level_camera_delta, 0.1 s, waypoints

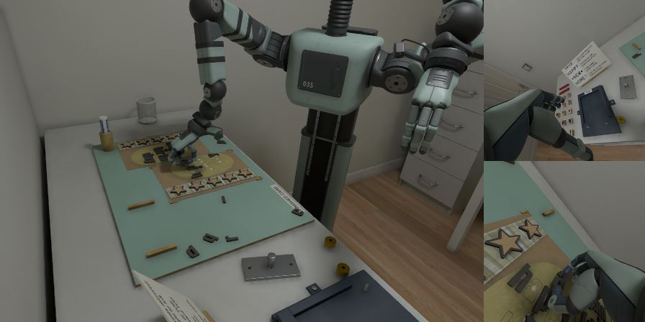R -164 549 899, -1 100 0, -91 -1 -41, 15, tips 14 20 91, 14 57 92, 5 38 53, -8 36 47. L 316 237 523, 0 100 0, 52 0 85, 81, tips 13 10 103, 18 -89 104, 3 -89 105, -11 -90 102. Base. Camera 584, 2 50 86, 100 -5 0

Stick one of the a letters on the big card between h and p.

R528504494499497499485t500507497i501493498m500500500r500500500 L500500500500500500500 B499500500
